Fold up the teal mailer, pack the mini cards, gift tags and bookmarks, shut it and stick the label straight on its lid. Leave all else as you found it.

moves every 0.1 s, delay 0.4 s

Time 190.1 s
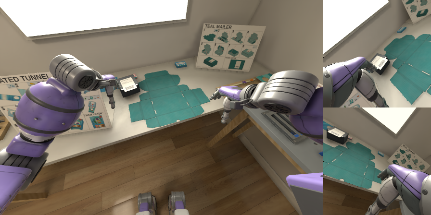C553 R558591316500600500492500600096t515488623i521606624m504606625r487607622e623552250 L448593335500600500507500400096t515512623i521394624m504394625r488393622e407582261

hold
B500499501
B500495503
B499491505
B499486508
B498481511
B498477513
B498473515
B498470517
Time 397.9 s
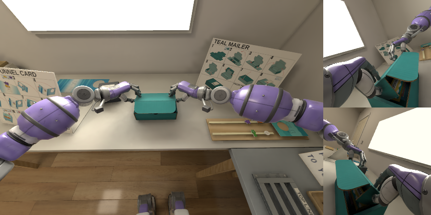C553 R516607344449584518438450561017t513530624i521563625m504561624r488559621e609555277 L469606343550584519441550436018t513470624i521437624m504435624r488439622e395572256

R504501497500499500500t501498500i500502500m500504500r500504500 L499501496
R505498498t502494500i500505500m500508500r500508500 Li500501500
R508492499498500499500t503487500i500511500m500513501r500511500 L500501498
R509485500497501498500t502489500r500511500 Lt502500500
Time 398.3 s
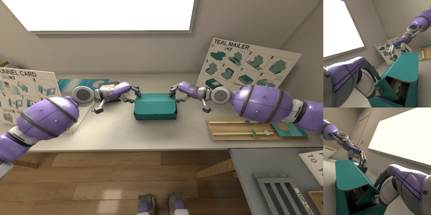C553 R516607344449584518438450561021t512528624i521565625m504562625r488560621e609556276 L469607343550584519441549436020t512471624i521436625m504435624r488438622e395572255

R503485497496501497500t501494500r500510500e505489499
R501489498496504496500e502507493 Li500502499
R502494500496507494500m500501500e500513492
R503493501497508494500e500506496
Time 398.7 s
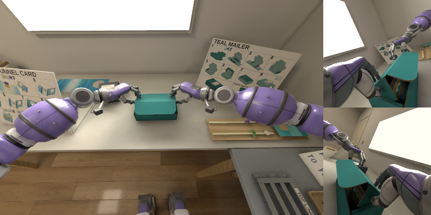C553 R519606343449585516438451561034t513522624i521571625m504571625r488569621e611556274 L468607342550584519441550436021t513471623i521435625m504434624r488437622e394572254

R500490499495509494500 Li500503499
R499487497493511491500
R498484497492513490500
R498483497492514489500
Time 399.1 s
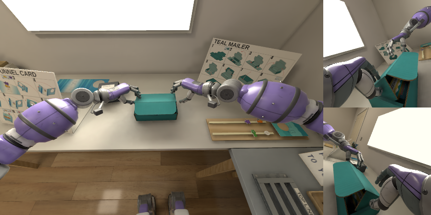C553 R520601342455588514438458567046t514516624i521578625m504577625r488578621e612556272 L468607342550584519441550436021t513471623i521435625m504434624r488437622e394572254

R494487494493514490500
R488490492496514491500
R479495488500515493500
R471499484505516496500 Li499503500
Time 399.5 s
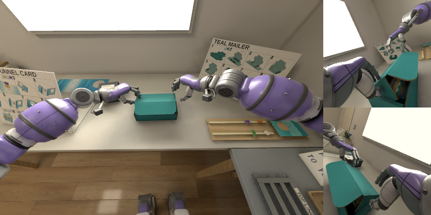C553 R521596341468594512445472579047t514516624i521578625m504578625r488578621e611556274 L468607342550584519441550436021t513471623i521435624m504434624r488437622e394572254

R464503481509517497500e460527522 Li499504500
R463503481510517497500
R462503481510517497500
R462503481509517497500
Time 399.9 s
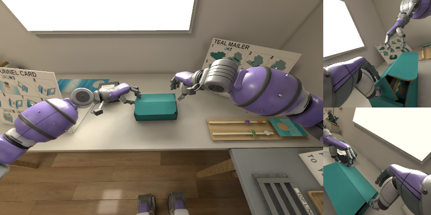C553 R516592338483598512461482590047t514516624i521578625m504578625r488578621e604559281 L468607342550584519441549436021t513471623i521435624m504434624r488437622e394572254

R466505485505514497500 Li500503499
R472508490499510497500e453511509
R481511497492505498500e470504506 L499499500
R488512502488502499500 L499496501i501503498
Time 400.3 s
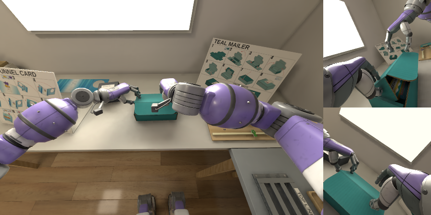C553 R502592331491596528483471594047t514516624i521578625m504578625r488578621e584571289 L468607341550584519441550436021t513471624i520436625m504434624r488437622e394572254

R494509503490500499500 L498489503499500501500
R497504502495500500500 L498483505498502503500
R499501501498500500500t501500501 L502485510497505506500t500501500i500499501r500498500
R501501500 L509492516497509510500i500496502m500499501r500495500
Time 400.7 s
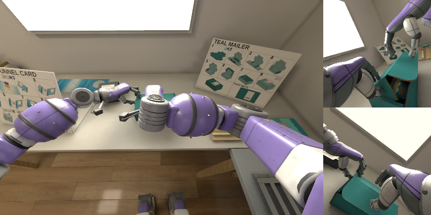C553 R490595326499596528497472596047t514516624i521578625m504578625r488578621e564577293 L468607341550584519441549436021t514471624i520436625m504434624r488437622e394572254

L513496520497512513500t500502501i500495502
L514498521497513515500t501502501
L515502522497513515500
L516508524499513514500i500499500
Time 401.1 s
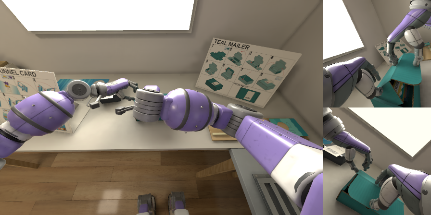C553 R488597327500598519497481598047t514516624i521578625m504578625r488578621e562577294 L468601344547587515437545437020t514471624i521438623m504434624r488437622e394568258

Rt500499500 L517513525500514513500
L516517525501514513500
Rt500499499 L516518525501514513500
L517518525501514513500
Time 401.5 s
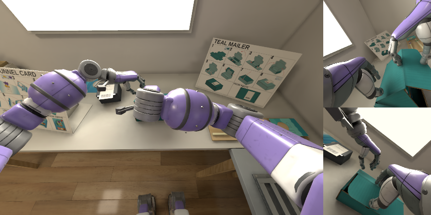C553 R488597327500598519497481598047t515516625i521578625m504578625r488578621e562577294 L473601352530595504419528448025t515474624i521434625m504433625r488432622e404565274

L514519519501512511500
Rt499500500 L509522511501508508500m500499500
L504523504501504504500
L501520499
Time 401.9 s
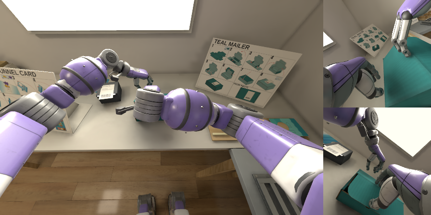C553 R488598327500598519497481598047t515516625i521578625m504578625r488578621e562577294 L479608362512599500406511467026t515474625i521433625m504433625r488432622e422561290

L500513498
L500506499
hold
hold
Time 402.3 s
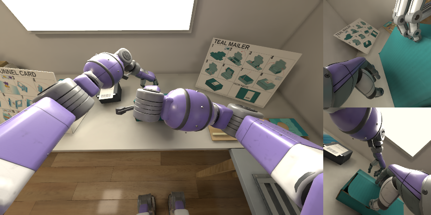C553 R488598327500598519497481598047t515515624i521578625m504578625r488578621e562577294 L483617368500600499402500480026t515474625i521433625m504433625r488432622e439558297

R500501500501500500500
R500501499505499500500 L499500497
R500502498508499500500t500501501 L499500494500499501500
R500504497511499501500 L499500493
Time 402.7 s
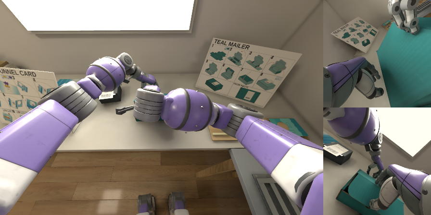C553 R488597327500598519497481598047t515515624i521578625m504578625r488578621e562577294 L483620367500600500402500480026t515474625i521433625m504432625r488432622e440559296

R500505497512499501500 L499500493500499500500e486501496
R501505501509499500500t501500500 L499500495
R500505505506499500500
R500506506504500500500 L500500499
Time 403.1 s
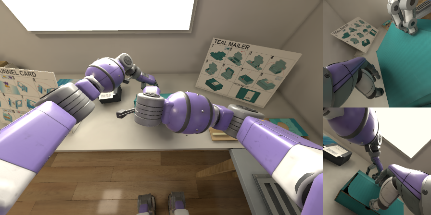C553 R488598327500597525496475597047t515516624i521578625m504578625r488578621e563578293 L483620366500600500402500479026t515474625i521433625m504432625r488432622e438560295

R500506507503500500500
R500506508503500500500t500502499
R500506509
R500507510502500500500e502498501
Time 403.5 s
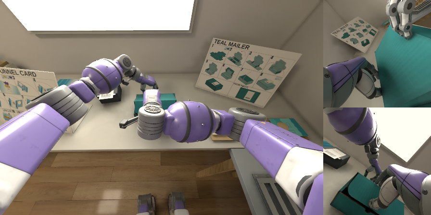C553 R489600327498593537495462593048t515515625i521578625m504578625r488578621e565579292 L483620364500600500402500478026t515474625i521433625m504432625r488432622e434561294

R500506510t500505500e502497502
R500506511499500500500t500504500i500499500r500498500
R499505510496500500500t500507500i500497500m500498500r500494500 Lt502500500
R500504510495500500500t500509499i500496499
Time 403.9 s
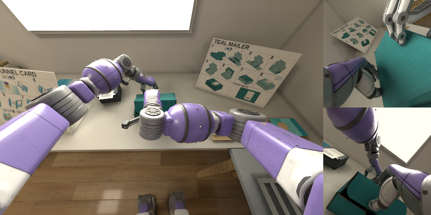C553 R488602330498591541495459591050t515513624i521578625m504578625r488578621e566579291 L483620364500600500402500478026t514474624i521433625m504432625r488432622e433561294

R500503509496500500500 Li499499500
Ri500498500r499500500 Lt503500500
R500502503t501509500
hold
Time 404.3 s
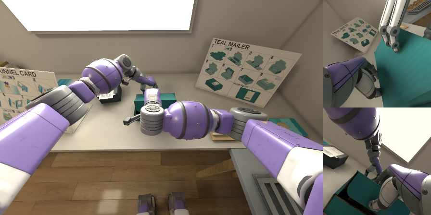C553 R488604334498592539495461592050t515512624i521577625m504578625r488576621e566578292 L483620364500600500402500478026t514474624i521433625m504432625r488432622e433561294

Rt501507500i500500501
Rt501505500i500501500r501500500 Lt504500500
Rt501503500m500501500
R500503501499500500500
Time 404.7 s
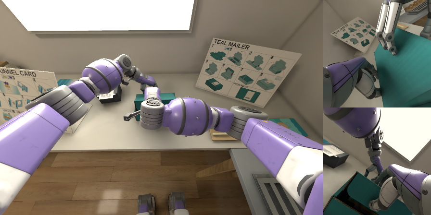C553 R488604336499593536495464593048t514513624i521575625m504576625r487574621e566578292 L483620364500600500402500478026t514474624i520432625m504432625r488432622e434561294

R501505501498499500500t501503500
R501506500500499500500 Lt504500500
R501507499502499500500t501506499i500499500m500499500
R501508498504500500500t501510499i500497500m500498500
R501508497506500501500 Lt504500500
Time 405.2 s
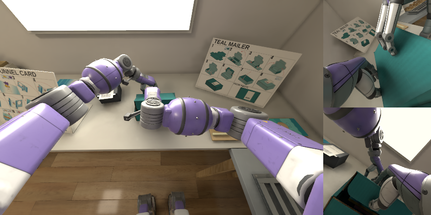C553 R488605336499593536495464593049t515513625i521577625m504577625r488574621e566578292 L483620364500600500402500479027t514474624i520432625m504432625r488432622e434561294

R501509496507500501500
R501509496506500500500t501508499
R501509496505500500500 Lt504500500
R500508497505500500500t500506500i500498500
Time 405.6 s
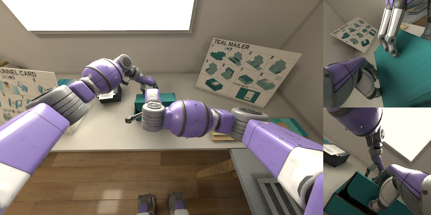C553 R488607335498592538494462592049t515513624i521577625m504577625r488574621e567579291 L483620364500600500402500479026t514474624i520432625m504432625r488432622e434561294

R500506498t500504500m499498500
Rt500503500i500499500m499499500
Rt500503500
hold
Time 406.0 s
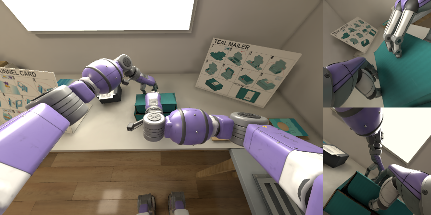C553 R488609334497588547494453588048t515514624i521577625m504578626r488574621e568581289 L483620364500600500402500479027t515474624i520432625m504432625r488432622e434561294

R500502499t500504500m500498500 Lt504500501
R501502495497500500500e500498501
R501502490493500500500t500505499i500498500m500498499e501498501
R501503487489500500500e500499501 Lt502499500
R501503486486500499500i500496500m500495499r500499500 Lt498499500
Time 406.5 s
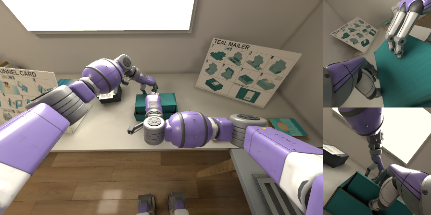C553 R488610334497587550494450586049t515513625i521577625m504578626r488574621e568582288 L483620364500600500402500479027t515474624i520432625m504432625r488432622e434561294

R501503491483500499500t501505500i500495500 Lt497500499i501501500
R500503497481500499500i500495499 Lt497500499
R500504500480500499500t500504500m500497500r500499500 L500497502500499500500
R500504500480500498500t500504500m500495500 L500493503t499500500
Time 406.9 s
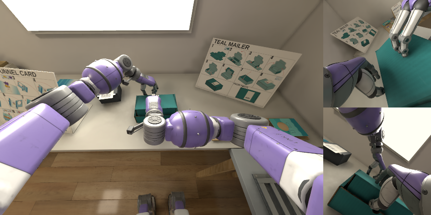C553 R489611330497591541494459591049t515515624i521578626m504580625r488575622e568582288 L483620364500600500402500478027t519474625i520432625m504432625r488432622e434561294

R500504501481500498500t500502500e493493508 L499489505500499500500
R499503502482500499500e494493507 L499488505
R499502502488500500500t499496500i500504501m500501500r500505500 L497489504500499500500
R500503500494500500500m501503500 L496491502
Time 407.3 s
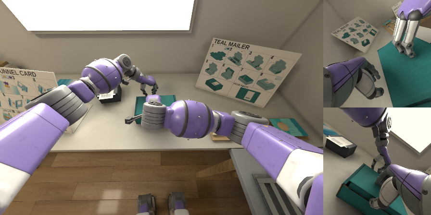C553 R489612327499599515493485599043t516518624i521574625m504579626r488574622e567581290 L483619364500600500403500478026t516474624i521433625m504432625r488432622e433561294

L496494500
Rt500498500i500503500m501503500
Ri500503500 L499499500
Rm500501500
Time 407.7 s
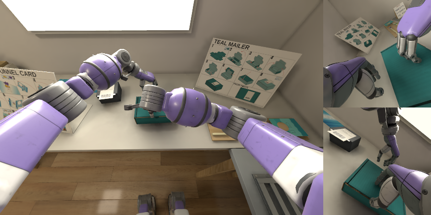C553 R489613327501600494493506600042t515519624i521575625m503576625r488576622e564578292 L482615366500600500403500476026t515474624i521433625m504432625r488432622e433558295

R500500500i500503500 L500500500
hold
Ri500503500m499500500
hold
Rm500499500
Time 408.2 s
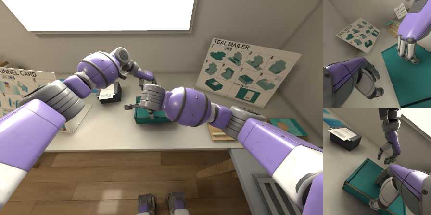C553 R489613327501600493493507600047t515516624i521578625m505579625r488578621e564579292 L481613366500600500403500476026t515474624i521433625m504432625r488432622e432558295

Ri500501501
R500501500i500500501 L499499500
R500502501 L497497500
R501503501 L495494500
R501504500 L495493500
Ri500501500 L495492500
R500503500 L495492500
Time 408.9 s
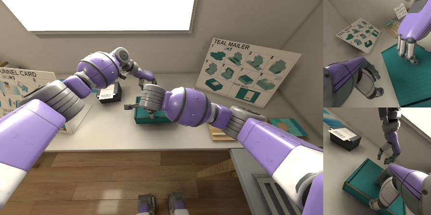C553 R489613327501600493493507600047t515516624i521579626m504578625r488578621e564579292 L481613366500600500403500476026t515474624i521433625m504432625r488432622e432558295

L495493500
R500503500 L496495500
L498497500
hold
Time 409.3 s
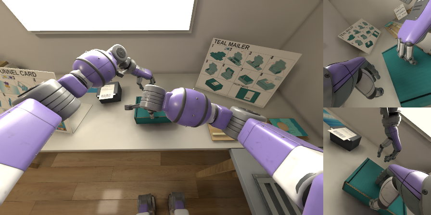C553 R489614327500600494493506600047t515516624i521578626m504578625r488578621e564579292 L479610366500600500403500476026t515474624i521433625m504432625r488432622e430557295

Ri500500499
hold
Rt500501500i500499500m500499500r500499500 L499500501t500502500i500498500m500499500r500498500
Rt500505500i500496500m500495500r500495500 L497499499501498499500t500505500i500495500m500496500r500495500
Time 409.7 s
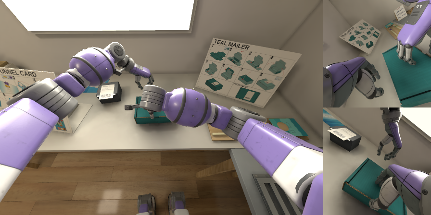C553 R489614327500600494493506600047t515516624i521578626m504578625r488578621e564579292 L477608366500600500403500476026t515474624i521433625m504432625r488432622e429556295

L494499497503495498500r500496500
R500501499i500496500m500495500r500495500 L488499493505491496500
R500500499t500504500i500496500m500495500r500495500 L483498490508488495500
R500499499i500496500m500495500r500495500 L479496488510486494500
R500498500t500503500i500496500m500495500r500495500 L479496487510485493500
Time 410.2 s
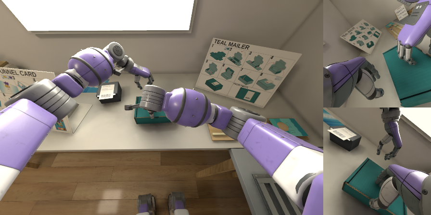C553 R489614327500600494493506600043t515518624i521577625m504575625r488576622e564579292 L477608365501600501403501474032t515476624i521430625m504430625r488429622e427556294

R500497500t500504500i500496500m500495500r500495500 L479497487509485493500
R500497500i500496500m500495500r500495500 L479497487510485493500
R500497500t500504500i500496500m500495500r500495500 L479496488510485493500e470501466
R500498500t500504500i500496500m500495500r500495500 L479497488510485493500
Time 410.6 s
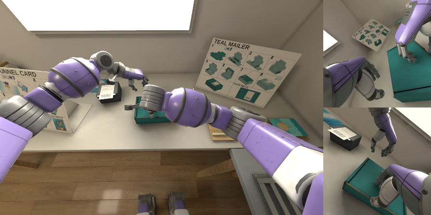C553 R489614327501600493493507600033t515523624i521573625m504569625r488569622e564579292 L470606362506599514410512458035t515478624i521428625m504428625r488428622e412560284

R500498500t500504500i500496500m500495500r500495500 L479498488510484493500
R500498500t500504500i500496500m500495500r500495500 L480498487510484493500
R500497500t500504500i500496500m500495500r500495500 L481497487509485494500
Rt499504500i500496500m500495500r500495500 L480497487509485494500
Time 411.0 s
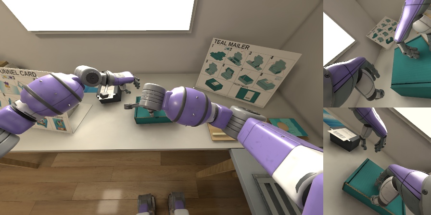C553 R489613327501600493493507600024t515527624i521568625m504563625r488563622e564578292 L461605357511595530423527442035t515478624i521428625m504428625r488428622e398563270

R500498500t499504500i500496500m500495500r500495500 L480497488510485493500
R500497500t500505500i500496500m500495500r500495500 L480498489511485493500
R500497500t500505500i500496500 L480498489510484494500
R500498500t500505500i500496500 L480498489510484494500
